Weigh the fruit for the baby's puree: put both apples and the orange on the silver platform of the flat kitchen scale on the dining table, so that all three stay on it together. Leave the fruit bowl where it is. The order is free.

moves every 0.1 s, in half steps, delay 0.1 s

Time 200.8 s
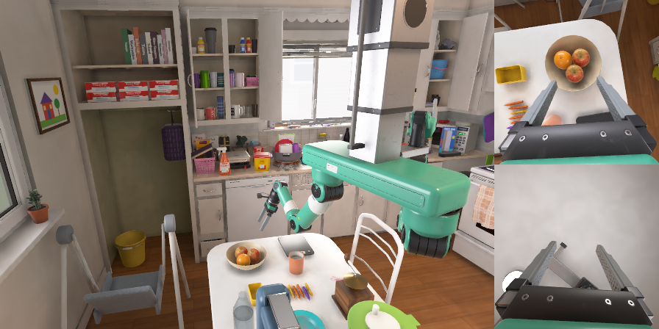C518 R671534543521414546409500542080e646641489 L511707606456590500490495599080e557676556

R500554500e500554500 L500554500e500554500
R500552500e500552500 L500554500e500554500
R500554500e500554500 L500554500e500554500
R500552500e500552500 L500552500e500554500
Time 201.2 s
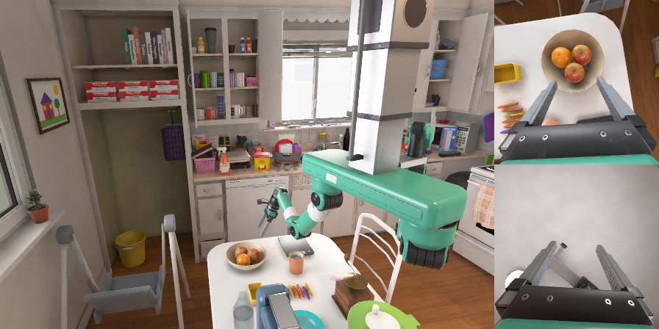C518 R671542543521414546409500542080e646650489 L511716606456590500490495599080e557685556

R500554500e500554500 L500552500e500554500
R500550500e502552500 L500550500e500554502
R500546500e501548502 L500546500e499552504
R500536500e501540502 L500538500e499546504
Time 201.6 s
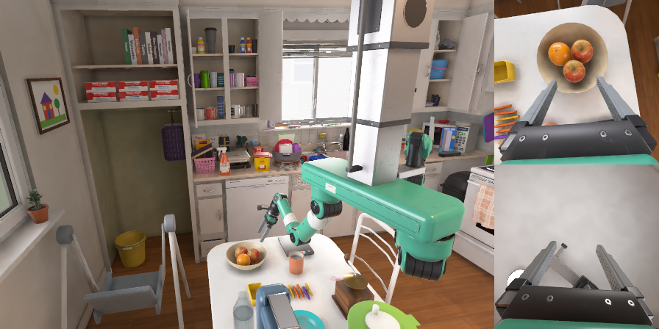C518 R671551543521414546409500542080e646659489 L511725606456590500490495599080e557694557

R500528500e501530502 L500528500e499534504
R500518500 L500518500e500520502
hold
hold
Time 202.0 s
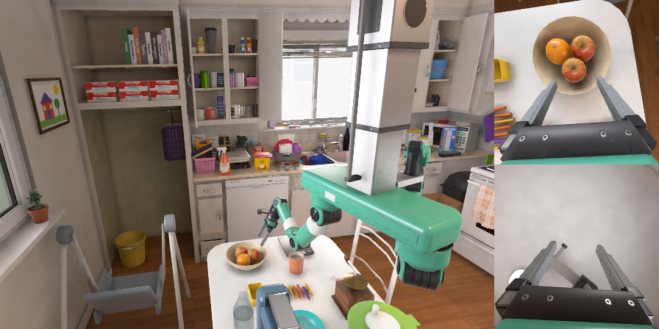C518 R671556543521414546409500542080e646664489 L511730606456590500490495599080e557700557

hold
L494518499
R500502500 L486538497
L477562492
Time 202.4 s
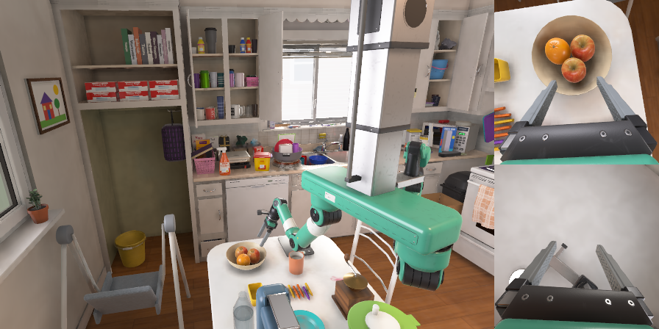C518 R671557543521414546409500542080e646664489 L510732606456590500490496599080e557701557

L470578488
L464586489
L463588493
L464578495
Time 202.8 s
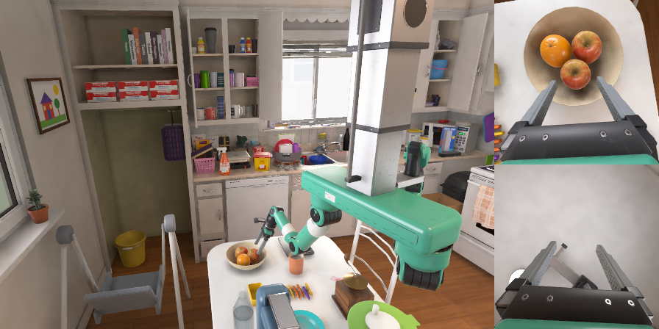C518 R671557543521414546409500542080e646664489 L505744605456590499490496599080e556703553

L469564498
L478548498
L485534500
L492520500
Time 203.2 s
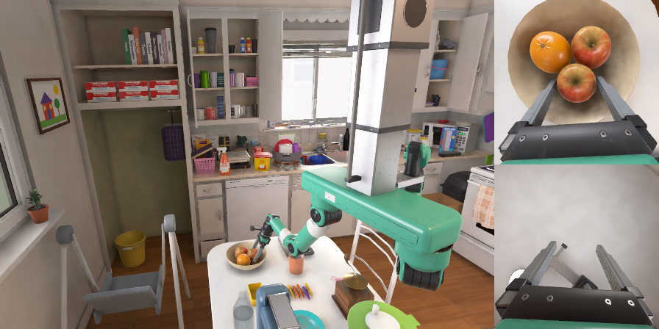C518 R671557543521414546409500542080e646664489 L500754604456590499490496599080e555703552

hold
L498502500500502500500
L500500500500502500496
hold
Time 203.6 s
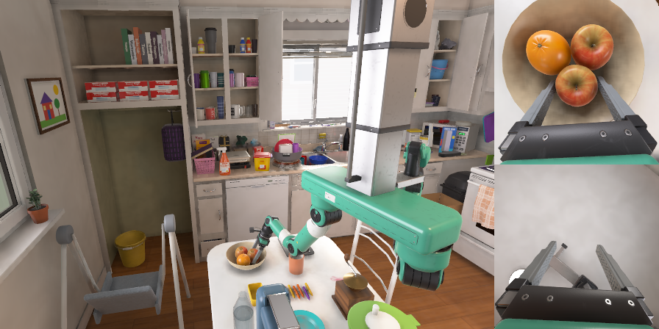C518 R671557543521414546409500542080e646664489 L500756604456590500491496599080e554703552

L500500500500500500496
hold
L500500500500500500496
hold
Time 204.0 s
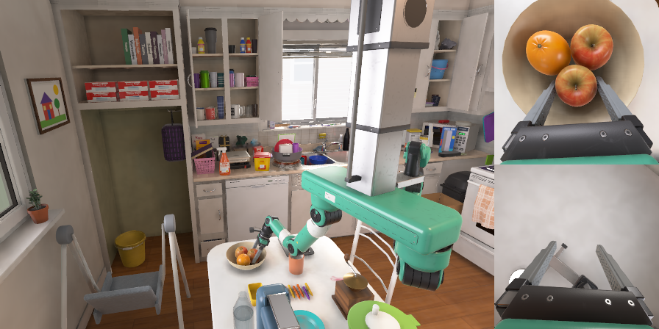C518 R671557543521414546409500542080e646664489 L500756604456590500491496599074e554703551

L500500500500500500496
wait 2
L500476500
L500448502
L505412505500504500500
L517390515500508500500
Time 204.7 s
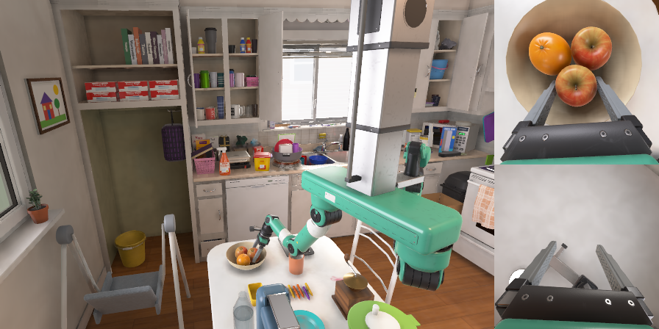C518 R671557543521414546409500542080e646664489 L500753604456590500491495599074e554703552

L545392532500516500500
L575408552500524500500
L602438567498530500500
L618462578500534500500
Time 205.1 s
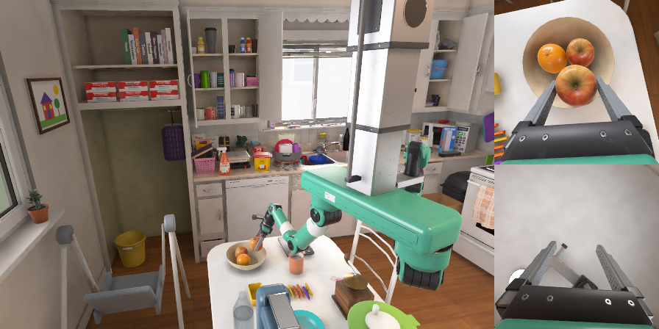C518 R671557543521414546409500542080e646664489 L505737608456590504499495600074e555701555

L626482582500538500500
L627490584500540500500
L627494584500542498500
L627494584500542498500
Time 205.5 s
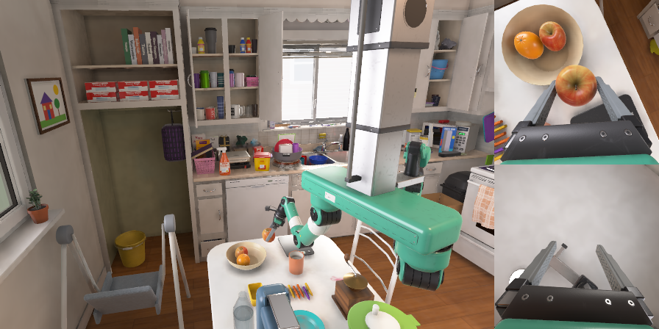C518 R671557543521414546409500542080e646664489 L525732621457590512519496598074e563699561

L629494585500542498500
L630496583500542498500
L630498583500540498500
L628502582502536499500
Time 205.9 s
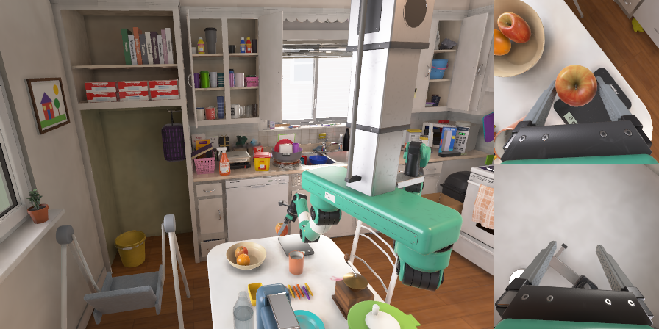C518 R671557543521414546409500542080e646664489 L546731635462590521541496591074e572695566

L622518579502532500500
L614536572502528500500
L586556553500522498500
L555562535500516498500
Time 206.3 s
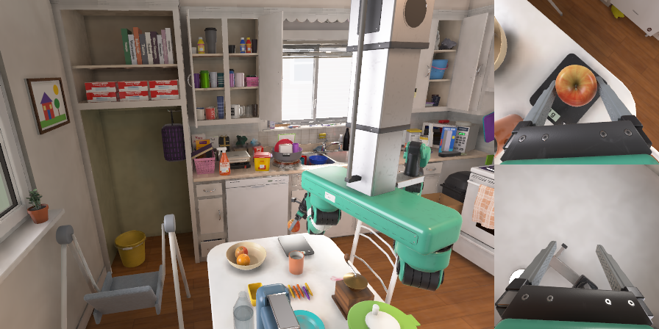C518 R671557543521414546409500542080e646664489 L566734648466590528558497581074e581688573

L527548517
hold
hold
hold
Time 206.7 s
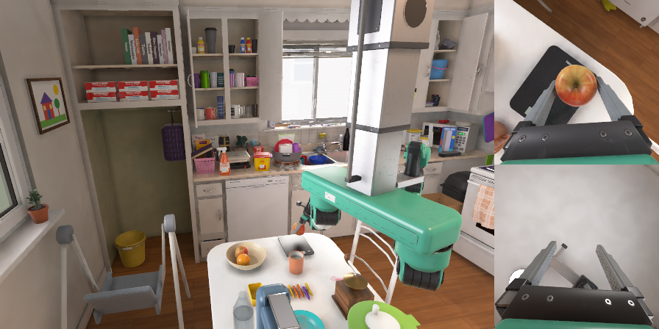C518 R671557543521414546409500542080e646664489 L573742653469590530564496577074e584684575

hold
hold
L500514500502500500500
L500526498
L502540499
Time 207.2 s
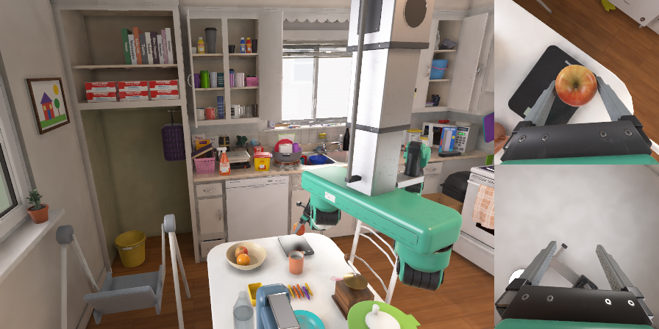C518 R671557543521414546409500542080e646664489 L573743653469590531564496577074e583684575

L502542499
L502540500
L500532500
L500522500
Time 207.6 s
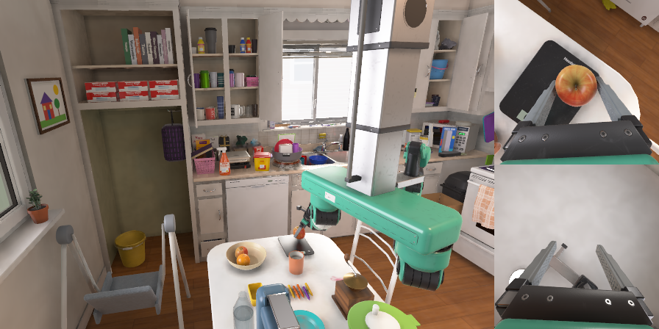C518 R671557543521414546409500542080e646664489 L574749652469590531564496577074e584684575

L500514502500502500510
L500508502
hold
hold
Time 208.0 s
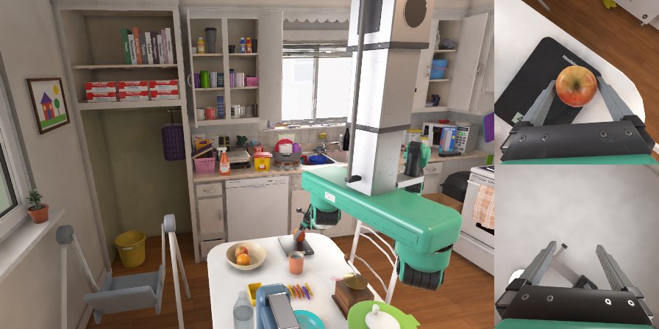C518 R671557543521414546409500542080e646664489 L574753653469590531564495577080e584684575

hold
hold
hold
L508476494
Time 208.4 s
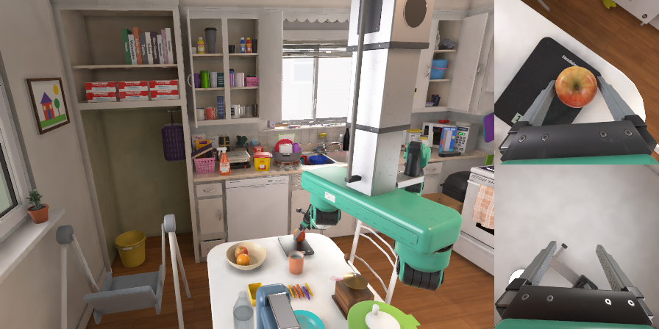C518 R671557543521414546409500542080e646664489 L574753653469590531564495576080e584684575

L516450486500498500500
L519418476500490498500
L511402466500480498500
L477412459499468498500
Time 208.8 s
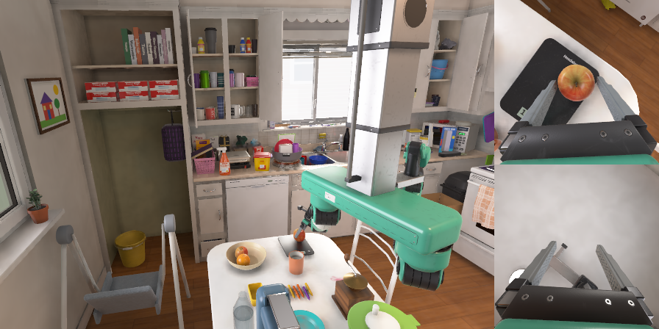C518 R671557543521414546409500542080e646664489 L575746651469590531563495577080e584687573

L441436456499460498500
L414464457499452498500
L403480461499450498500
L404492465497448497500
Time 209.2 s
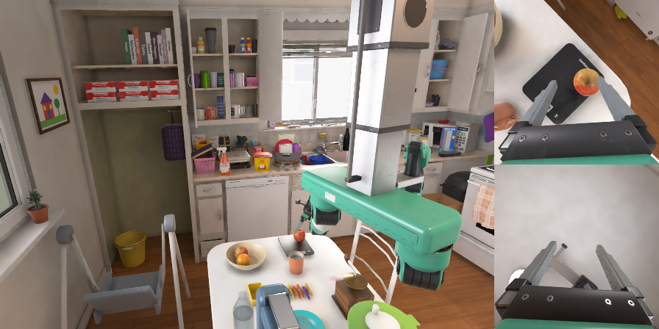C518 R671557543521414546409500542080e646664489 L569734644465590525547494588080e582689571

L408496466499450498500
L413496468499450498500
L416496466499450498500
L418496465499450498500
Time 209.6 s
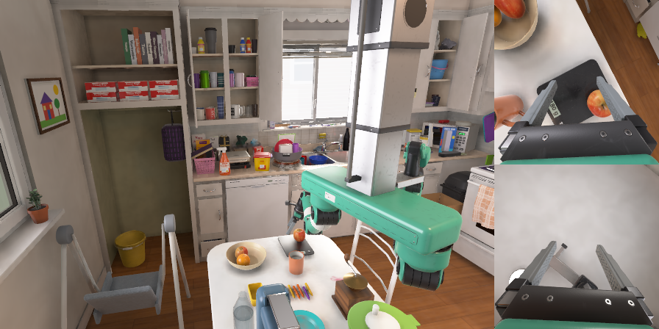C518 R671557543521414546409500542080e646664489 L553733638461591513519494598080e576689572

L420498465500450498500
L421498461500450498500
L424498460500450498500
L424498458500450498500
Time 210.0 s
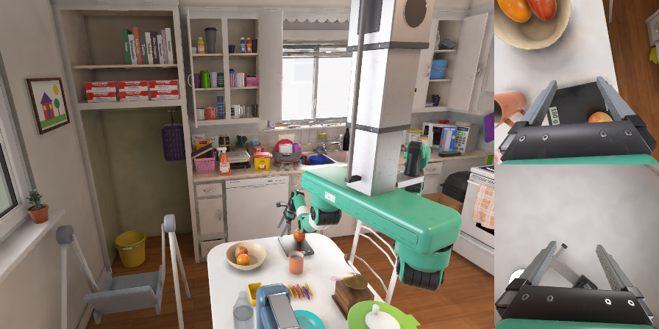C518 R671557543521414546409500542080e646664489 L540733633461592502491494599080e569687574

L426498458500450498500
L426498456500450498500
L427498455500450498500
L426498452502452499500
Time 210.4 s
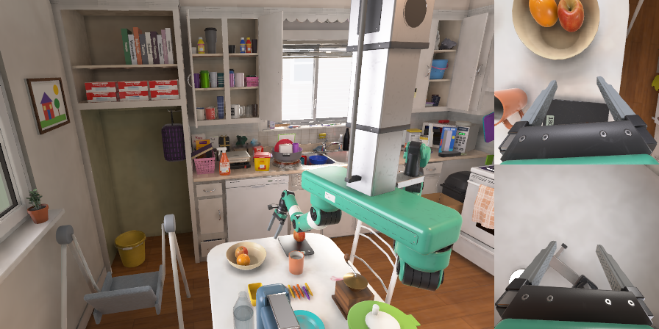C518 R671557543521414546409500542080e646664489 L528732626463593491462494592080e562685574

L426496450502452499500
L427496446502450499500
L426496444502450499500
L422498441500450498500
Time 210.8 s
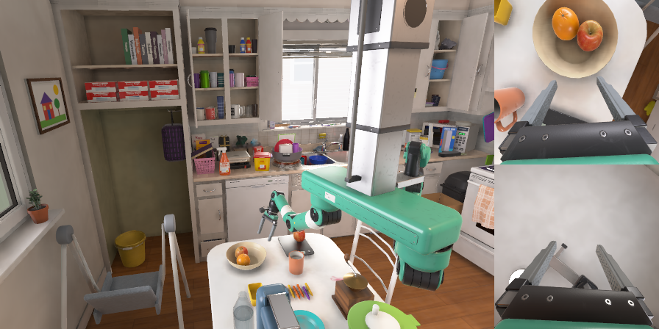C518 R671557543521414546409500542080e646664489 L516732617468593483438493578080e554684573

L419500436500450498500
L415502431502452499500
L415508427502454499500
L427522432502462500500
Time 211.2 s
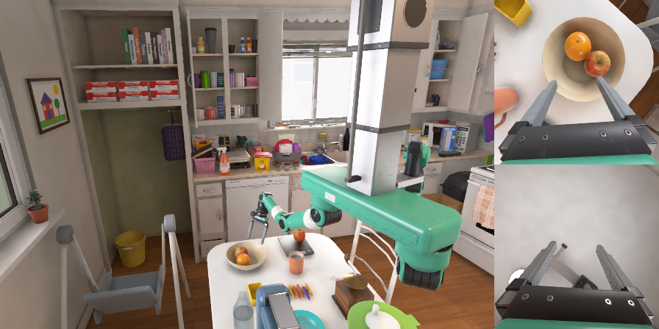C518 R671557543521414546409500542080e646664489 L502732607475594475418493557080e545682571

L442530444500470500500
L466526464
L484514481500492500500
hold
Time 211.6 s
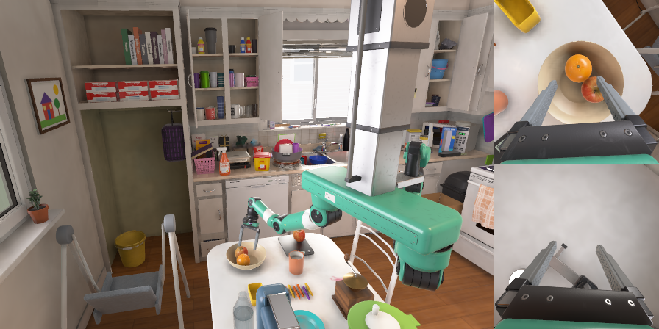C518 R671557543521414546409500542080e646664489 L492736597481594472409494541080e537682566

hold
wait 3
L501500502
hold
hold
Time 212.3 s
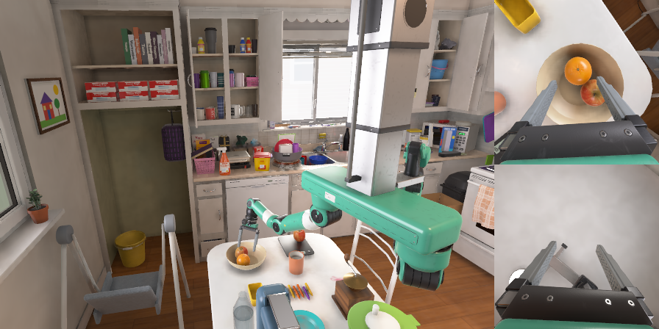C518 R671557543521414546409500542080e646664489 L491736597481594472409493540080e537682566

hold
hold
L493518494
L488538489
L482564481
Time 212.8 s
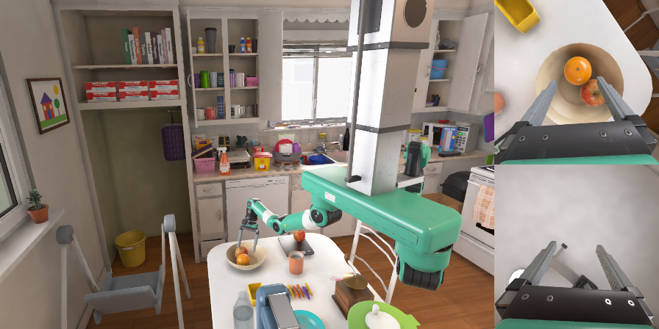C518 R671557543521414546409500542080e646664489 L491737596481594472409493540080e537682566

L479578476
L479578476
L483568479501502502500
L487552484
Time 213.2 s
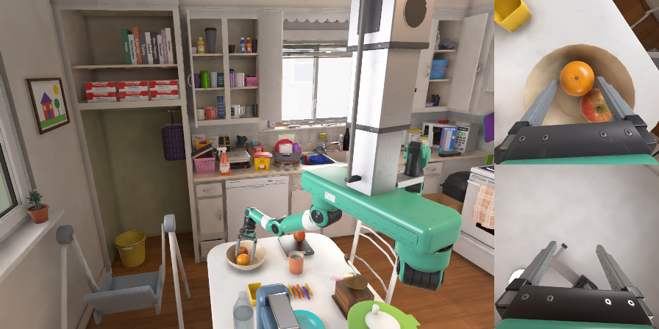C518 R671557543521414546409500542080e646664489 L488750593481594471409494540080e536683564

L492538490
L495524495
hold
hold
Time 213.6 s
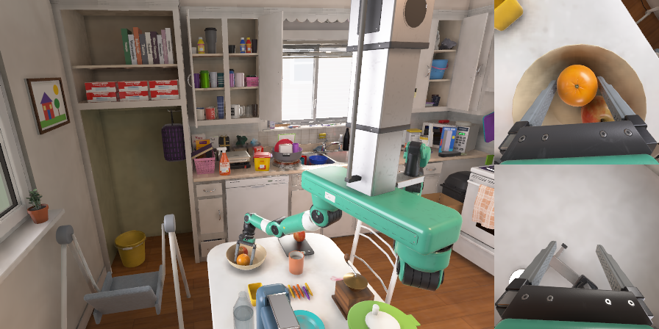C518 R671557543521414546409500542080e646664489 L486756591480594472409493540080e535684563

L500500500500500500496
hold
L500500500500500500496
hold
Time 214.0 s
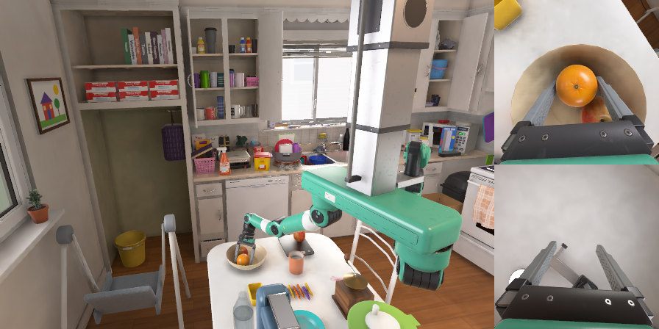C518 R671557543521414546409500542080e646664489 L486756591480594472409492540073e535684563

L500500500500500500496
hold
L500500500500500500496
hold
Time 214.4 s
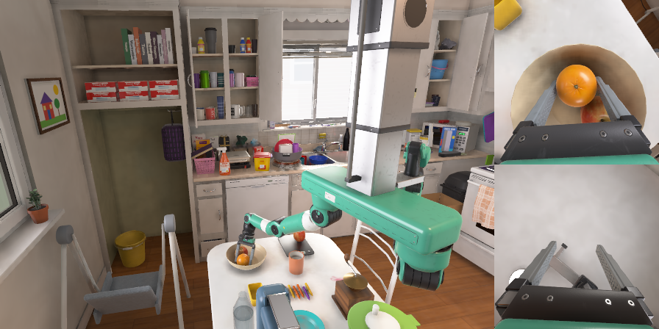C518 R671557543521414546409500542080e646664489 L486756591480594472409492540071e535684563

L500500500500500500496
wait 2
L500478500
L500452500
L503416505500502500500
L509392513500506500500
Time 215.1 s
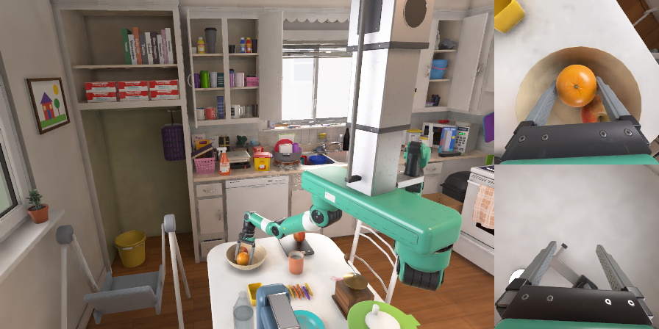C518 R671557543521414546409500542080e646664489 L486752591480594472409492541070e535685562

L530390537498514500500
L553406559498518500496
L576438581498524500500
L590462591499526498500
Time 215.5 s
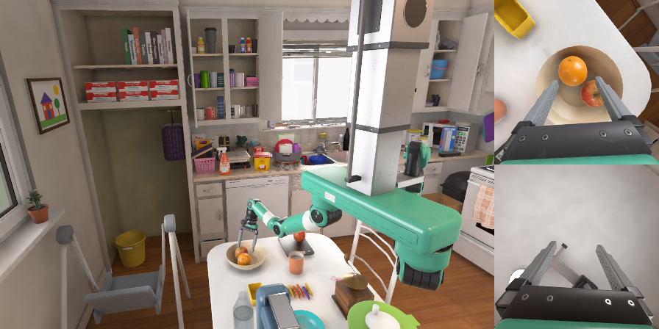C518 R671557543521414546409500542080e646664489 L491735597478594474412492547074e538685564

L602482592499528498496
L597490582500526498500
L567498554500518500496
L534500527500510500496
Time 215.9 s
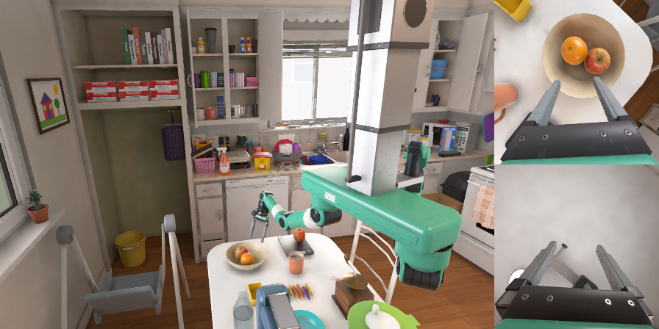C518 R671557543521414546409500542080e646664489 L507731612474594477421493560066e546681572

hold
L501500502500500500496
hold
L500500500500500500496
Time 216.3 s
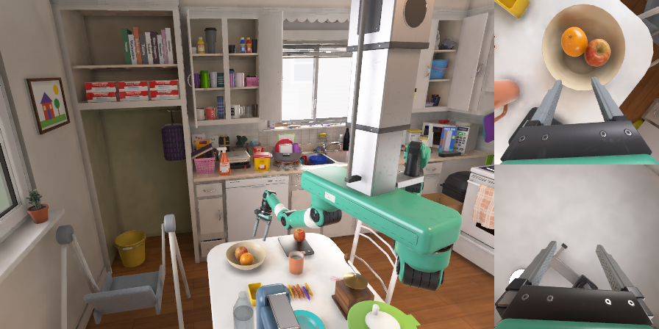C518 R671557543521414546409500542080e646664489 L510731614474594478422493562059e549680574

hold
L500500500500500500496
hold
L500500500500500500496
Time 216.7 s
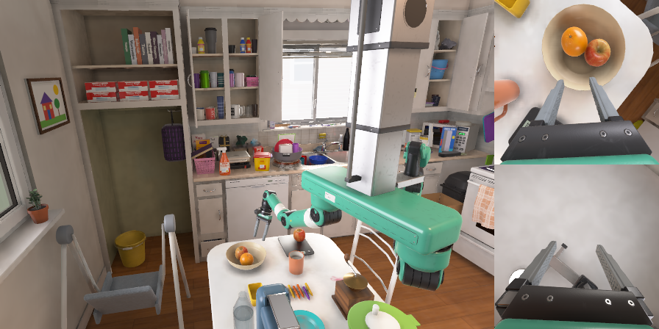C518 R671557543521414546409500542080e646664489 L510731614474594478422493562051e549680574

hold
L497500495500498500534
L484500483500490502500
L469500469500478502500
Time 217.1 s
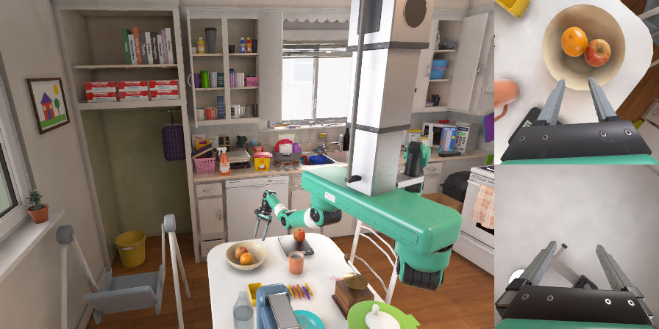C518 R671557543521414546409500542080e646664489 L510731614474594478422493562051e549680574

L457502460501468504500
L453506457501460504500
L455512458501456504500
L457516458499456504500
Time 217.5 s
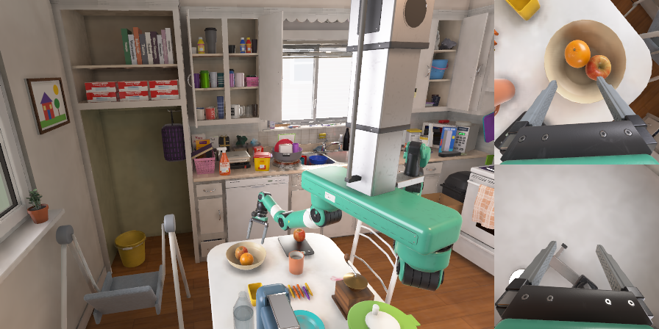C518 R671557543521414546409500542080e646664489 L503732608476593473412491547080e545680572

L457522458499460504500
L460524461499466504500
L473518475499478504500
L487510486
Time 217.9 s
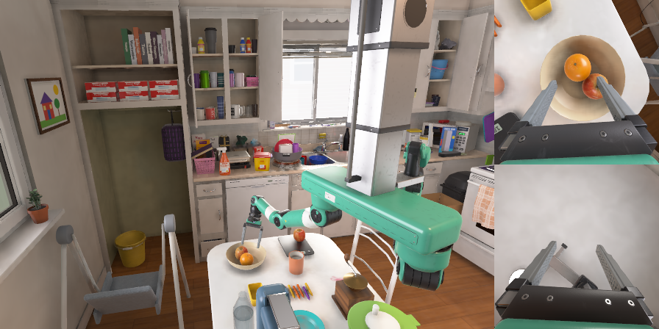C518 R671557543521414546409500542080e646664489 L496735601481593468404489526080e539678571

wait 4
L500500500
L498500500
hold
hold
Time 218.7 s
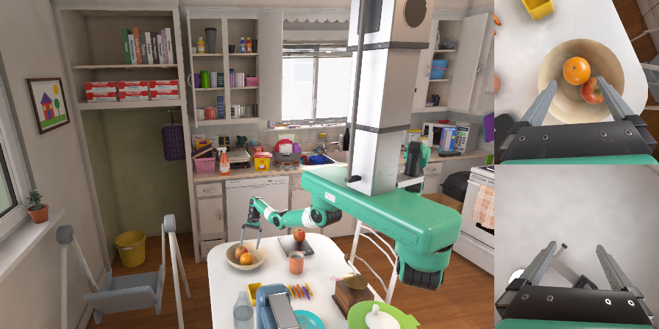C518 R671557543521414546409500542080e646664489 L495736600481593467403489523080e538677570

hold
L498502500
L496518493
L493538486502500500500
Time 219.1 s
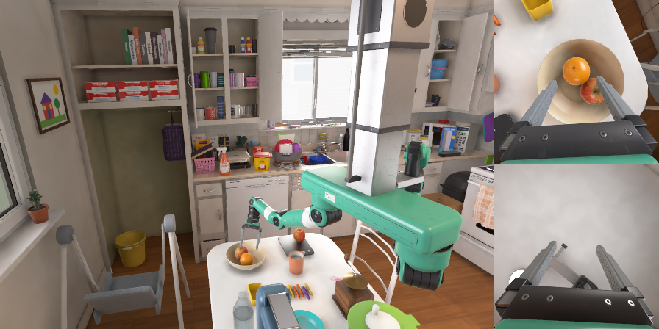C518 R671557543521414546409500542080e646664489 L495736600481593467403489523080e538677570

L489562477
L487578472
L484578473
L485570478
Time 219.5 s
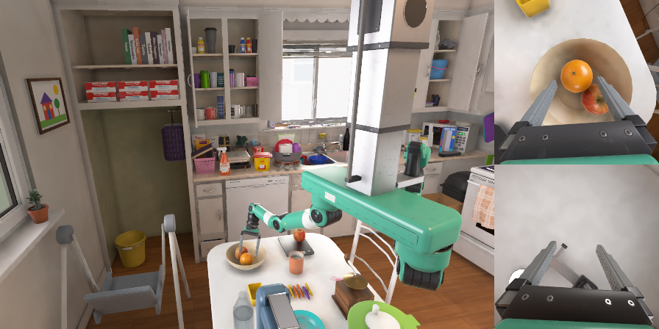C518 R671557543521414546409500542080e646664489 L493746596481593468403488523080e538680568

L488554482
L493538488
L495522495
hold
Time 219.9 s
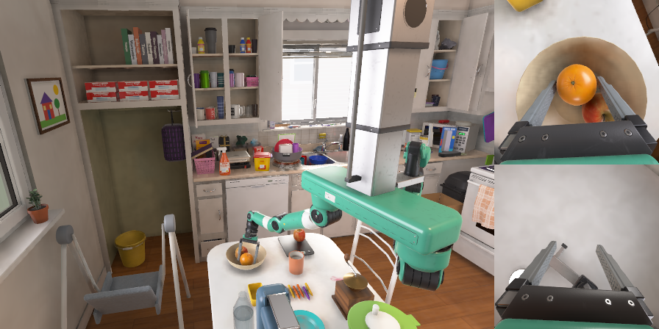C518 R671557543521414546409500542080e646664489 L491755593481593468403488523080e536680567

hold
L500500500500500500496
hold
hold
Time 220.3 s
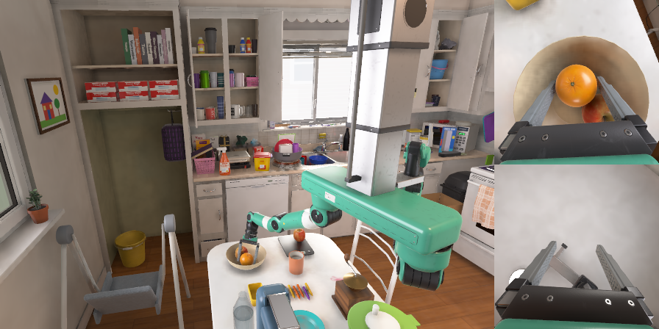C518 R671557543521414546409500542080e646664489 L491756593481593468403488523080e536680567

L500500500500500500496
hold
L500500500500500500496
hold
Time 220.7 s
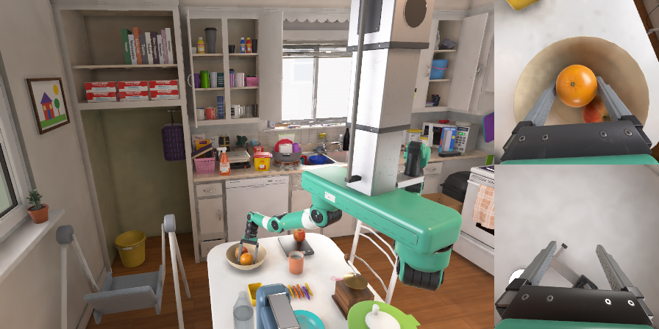C518 R671557543521414546409500542080e646664489 L491756593481593468403488523072e536680567

L500500500500500500496
hold
L500500500500500500496
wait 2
L500480500
L500454502
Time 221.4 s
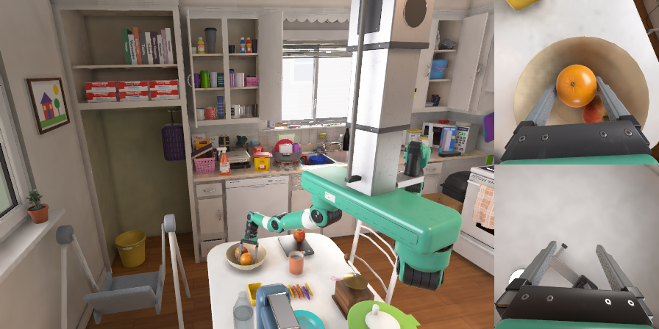C518 R671557543521414546409500542080e646664489 L491756593481593468403488523071e536680567

L501420504500504500500
L508396510500508500500
L525392531500516500500
L546406553498524500500
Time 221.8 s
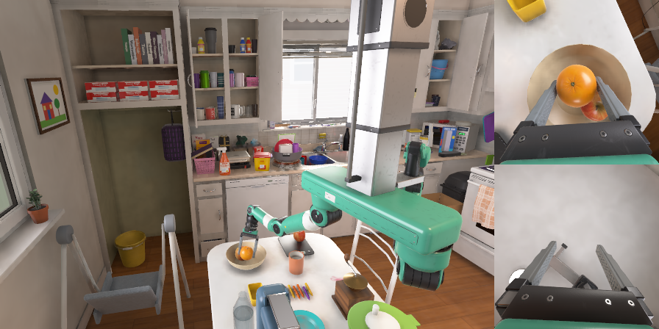C518 R671557543521414546409500542080e646664489 L491743594480593469404488526071e538684565

L567432577498532500506
L582456589498536500500
L594476592500538500500
L601488590500540500500
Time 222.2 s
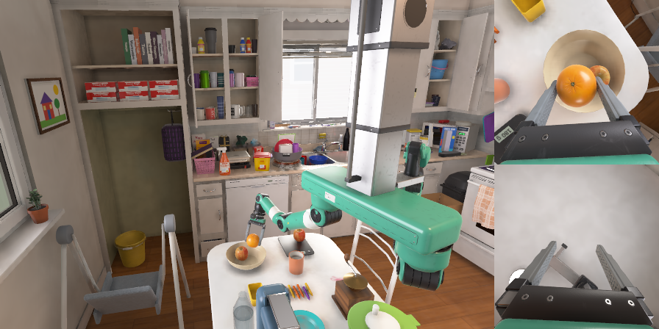C518 R671557543521414546409500542080e646664489 L502732606475593472410488543070e543681570

L606494585500542500500
L612496580500544500500
L617496569500544498500
L622496562502544499500
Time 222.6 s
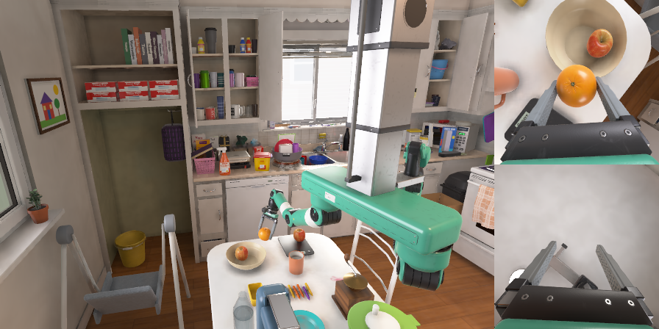C518 R671557543521414546409500542080e646664489 L520731620468592479423488563070e554679576

L625496551500544498500
L630498541500542500500
L632500532500540500500
L632506523500540500500
